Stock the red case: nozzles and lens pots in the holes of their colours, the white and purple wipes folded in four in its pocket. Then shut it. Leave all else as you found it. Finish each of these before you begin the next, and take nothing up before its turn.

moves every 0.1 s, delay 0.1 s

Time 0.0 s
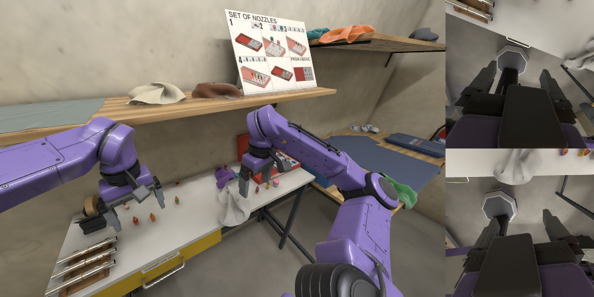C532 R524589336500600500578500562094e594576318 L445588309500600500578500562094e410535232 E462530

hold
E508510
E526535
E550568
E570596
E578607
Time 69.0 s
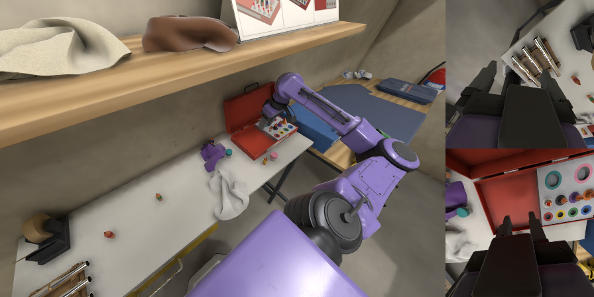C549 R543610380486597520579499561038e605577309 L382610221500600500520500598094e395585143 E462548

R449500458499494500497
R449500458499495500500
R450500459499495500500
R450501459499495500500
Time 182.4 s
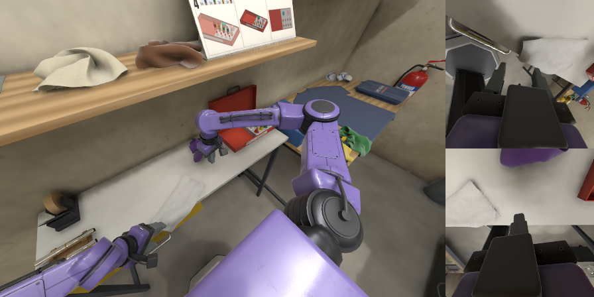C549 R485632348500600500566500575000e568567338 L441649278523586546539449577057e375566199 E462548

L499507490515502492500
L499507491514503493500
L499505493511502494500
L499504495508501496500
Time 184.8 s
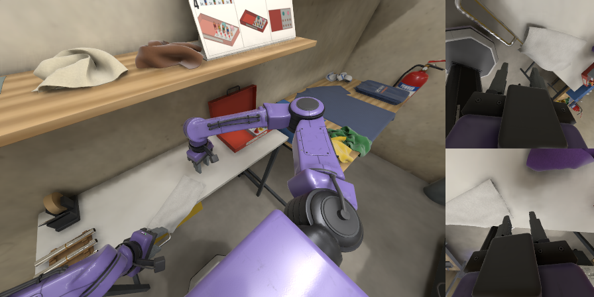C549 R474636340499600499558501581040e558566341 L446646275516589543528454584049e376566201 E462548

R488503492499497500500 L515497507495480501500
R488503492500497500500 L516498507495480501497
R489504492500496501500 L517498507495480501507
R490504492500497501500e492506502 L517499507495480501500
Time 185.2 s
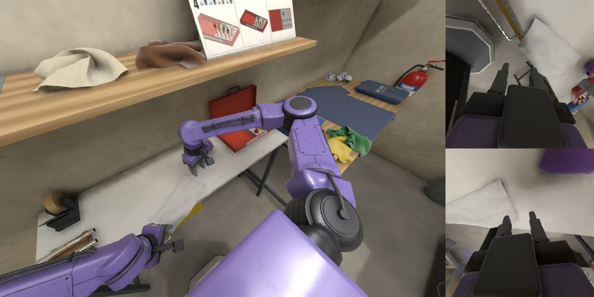C549 R470637337499600498555502583040e554566341 L451645277504592539507461592046e379565216 E462548

R491505493499497501500e493507502 L515500506497480501500
R491506494499497500500e491505501 L513501505499480502500e518505533
R492507495499496501500 L510502505503481502500e517507527
R493507495499496501500 L507503504506482503500e517505525
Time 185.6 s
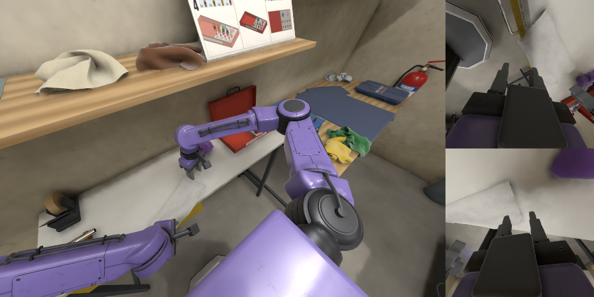C549 R467640335499600497552503586040e550568342 L456645280493593536484464592046e385565230 E462548

R494507495499496501500 L505503503509482504500
R495508495499497501500 L504505503510482504500
R495509495499497500500 L504505503510481504500
R495509496499496500500 L503505503509482504500
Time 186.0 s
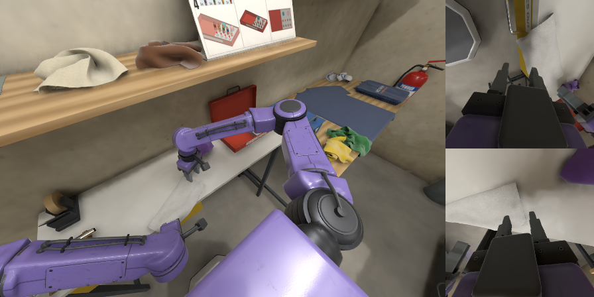C549 R465642333498600496548505588040e548569342 L458646281481589542466454582046e392566239 E462548

R495509496499496501500 L503505502509483504500
R496507497499497501500 L503505501508485504500
R497505497499498501500 L502503501506488503500
R498504498 L502502501504491502500
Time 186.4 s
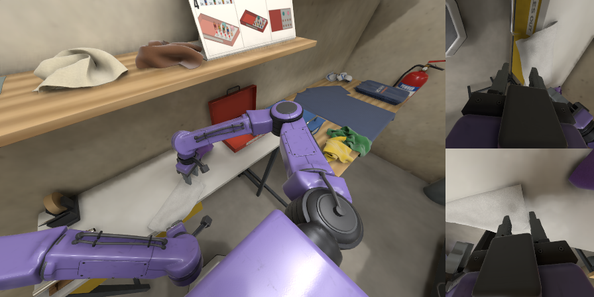C549 R463645332498600494544506590040e546570342 L459648282467583546453444568046e401567248 E462548

R499503498500499500500
R499501499 L500501500501498501500
hold
hold
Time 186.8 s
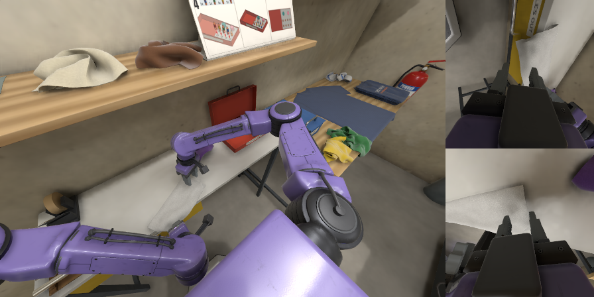C549 R463646331498600494543506590040e545571342 L460649282463581546449441563046e405567251 E462548

hold
R500500500
R500502500
R500505500
R500507500
R500507500
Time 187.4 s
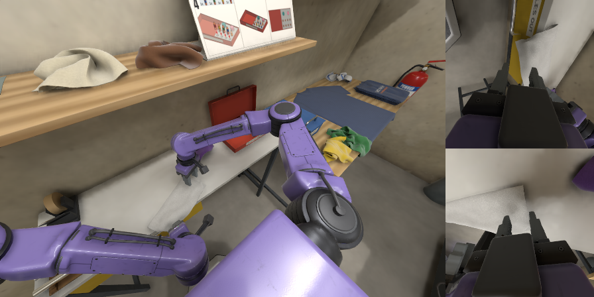C549 R463646332498600494543506590040e545571342 L460649282463581546450441563046e405567251 E462548

R500507500500500501500
R500506499
R500507499
R500507499
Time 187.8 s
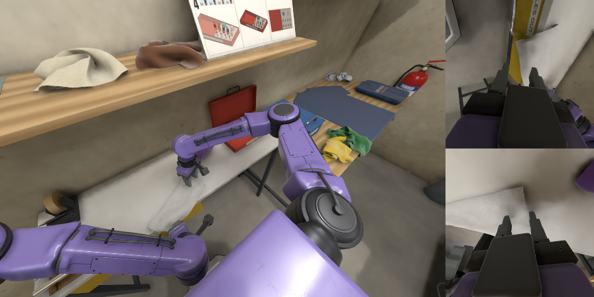C549 R463649331497600494543507590040e545572342 L460649282463581546450441563046e405567251 E462548

R500507500
R500506500
R500505500e500505501
R500505500e500505500
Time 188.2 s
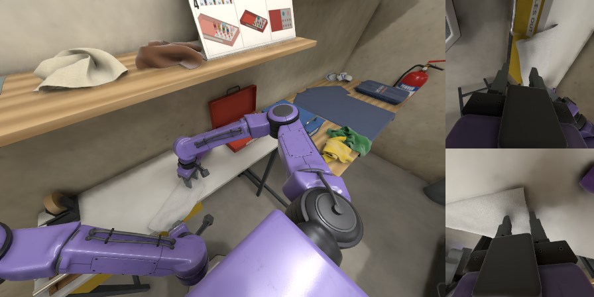C549 R463651331497600494543507590040e545573342 L460649282463581546450441563046e405567251 E462548

R500504500e500504500
R500504500e500503500
R500504499
R500500500
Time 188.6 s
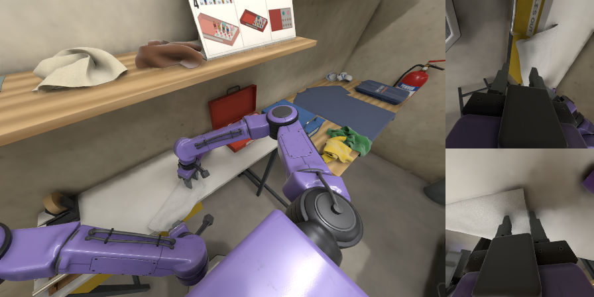C549 R463653331497600494543507590040e545574342 L460648282463581546450441563046e405567251 E462548

hold
hold
hold
hold
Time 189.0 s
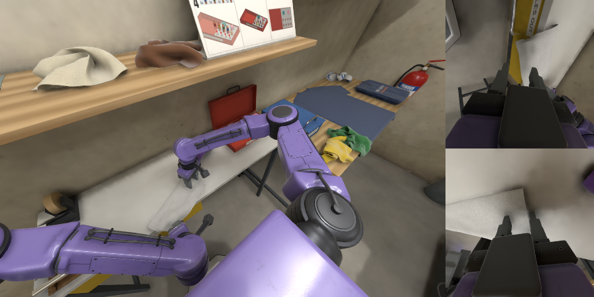C549 R463652331497600494543507590040e545574342 L460648282463581546450441563046e405567251 E462548

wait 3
R500502499
hold
R500502499499500500460
hold
hold
R500502500
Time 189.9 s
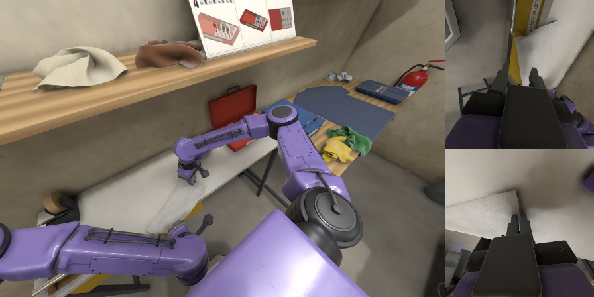C549 R462652332496600494543507590004e545574343 L460648282463581546450441563046e405567251 E462548

hold
R501505500
R501504500
hold
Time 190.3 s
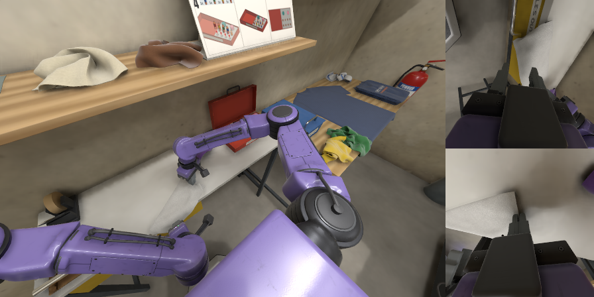C549 R462652332496600493543508590003e545574343 L460648282463581546450441563046e405567252 E462548

R501504500
hold
hold
hold
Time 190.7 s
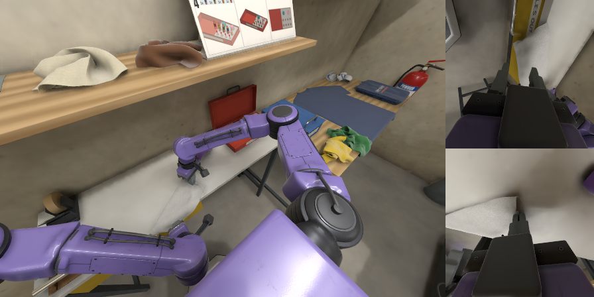C549 R462652331496600493543508590002e545574343 L460648282463581546450441563046e405567251 E462548

hold
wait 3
R500501501502497499500
R497498502503493498500
R490497502503489498500
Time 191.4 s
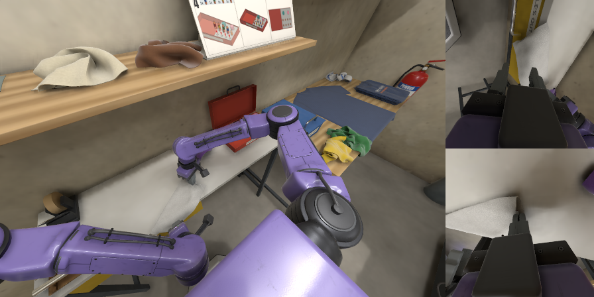C549 R462651332497600493542507590002e545574343 L460648282463581546450441563046e405567251 E462548

R483498502502487499500
R479499502502486500500
R478499502503485500500
R478499502503485500500
